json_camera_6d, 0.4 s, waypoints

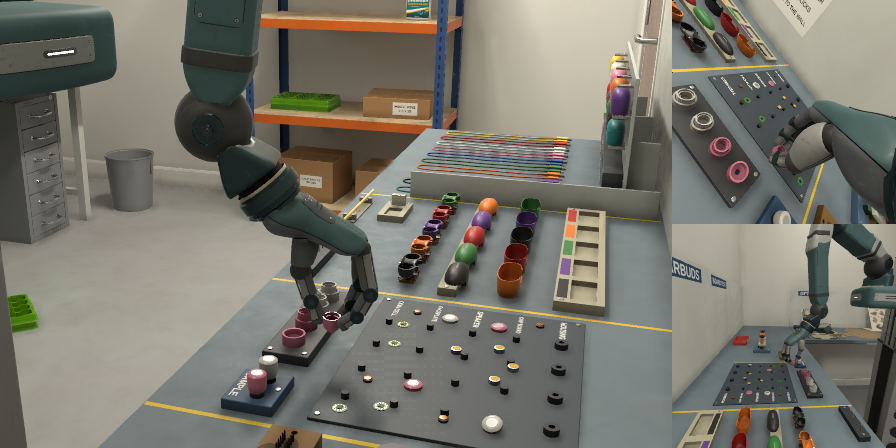R -5 94 865, 0 95 31, 100 1 -3, 11, tips 16 34 125, 21 58 125, 4 60 126. Camera 1227, 1 -95 -32
{"arm": {"position": [-0.005, 0.094, 0.865], "rotation": [0.036, -0.314, 0.949, 0.999, 0.012, -0.033], "gripper": 0.011, "thumb": [0.016, 0.034, 0.125], "index": [0.021, 0.058, 0.125], "middle": [0.004, 0.060, 0.126]}}

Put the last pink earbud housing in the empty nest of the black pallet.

{"arm": {"position": [-0.046, 0.097, 0.896], "rotation": [-0.026, -0.321, 0.947, 1.000, 0.000, 0.028], "gripper": 0.000, "thumb": [0.016, 0.045, 0.121], "index": [0.021, 0.053, 0.123], "middle": [0.004, 0.054, 0.123]}}
